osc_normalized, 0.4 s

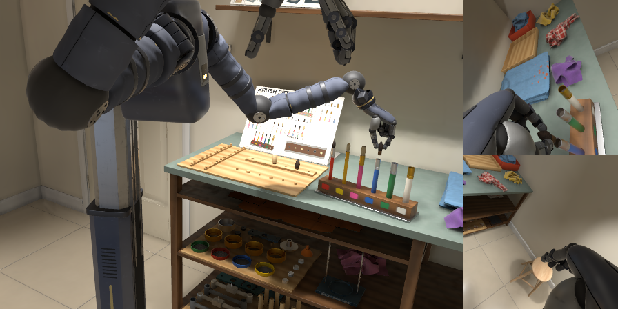R 316 -470 581, 0 0 -100, 100 0 0, 96, tips 15 -12 123, 21 106 124, 4 106 125, -13 107 122, -28 104 102. L 655 325 217, 2 -1 -100, -100 5 -2, 3, tips 16 -34 125, 16 -60 126, 7 -45 67, -10 -41 59, -21 -40 54. Base. Camera 282 -1073 643, -7 94 -33, 100 9 3

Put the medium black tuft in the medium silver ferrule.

[0.000, 0.000, 0.000, 0.000, 0.000, 0.000, -1.00, 0.000, 0.000, 0.000, 0.000, 0.000, 0.000, 0.000, 0.000, 0.000, 0.000, 0.000, 0.000, 0.000, 0.000, 0.000, 0.000, -0.002, -0.034, -0.001, 0.015, -0.001, 1.00, 0.000, 0.000, 0.000, 0.000, 0.000, 0.000, 0.000, 0.000, 0.000, 0.000, 0.000, 0.000, 0.000, 0.000, 0.000, 0.000, 0.000, 0.000]
